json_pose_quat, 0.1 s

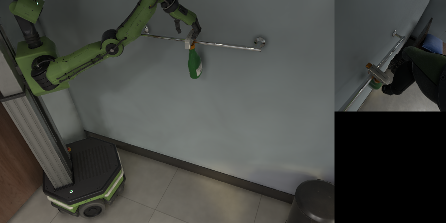R 693 -299 1144, 5 31 -95, 83 -54 -13, 47, tips 15 16 124, 21 78 125, 4 78 125, -12 78 122. Camera 299 -1367 1684, 18 74 -65, 94 -32 -11
{"arm": {"position": [0.693, -0.299, 1.144], "rotation": [0.126, -0.872, -0.463, -0.097], "gripper": 0.047, "thumb": [0.015, 0.016, 0.124], "index": [0.021, 0.078, 0.125], "middle": [0.004, 0.078, 0.125], "ring": [-0.012, 0.078, 0.122]}}

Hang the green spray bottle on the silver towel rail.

{"arm": {"position": [0.668, -0.323, 1.161], "rotation": [0.129, -0.873, -0.462, -0.089], "thumb": [0.015, 0.015, 0.124]}}
